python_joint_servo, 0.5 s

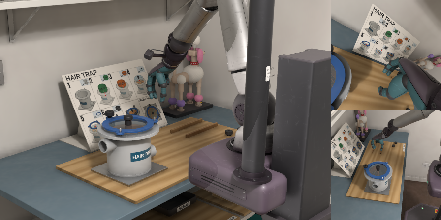R joints -2 18 -17 109 26 18 -26, 549 -90 218, -1 1 -100, 99 -16 -1, 42, tips 15 18 125, 24 75 125, 7 75 125, -10 40 66, -21 39 60. Torso joints 729. Base. Camera -712 1014 685, 71 -64 -29, -67 -74 0
arm.servo_j([-0.027, 0.320, -0.302, 1.911, 0.455, 0.315, -0.454])
arm.gripper.move(0.042)
arm.move_thumb(0.015, 0.018, 0.125)
arm.move_index(0.024, 0.075, 0.125)
arm.move_middle(0.007, 0.075, 0.125)
arm.move_ring(-0.010, 0.040, 0.066)
arm.move_little(-0.021, 0.039, 0.060)
torso.move(0.729)
base.move(0.000, 0.000, 0.000)

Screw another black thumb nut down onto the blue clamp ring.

arm.servo_j([0.669, 0.508, 0.116, 1.828, 0.825, 0.355, -1.258])
arm.move_thumb(0.015, 0.019, 0.125)
arm.move_ring(-0.010, 0.040, 0.065)
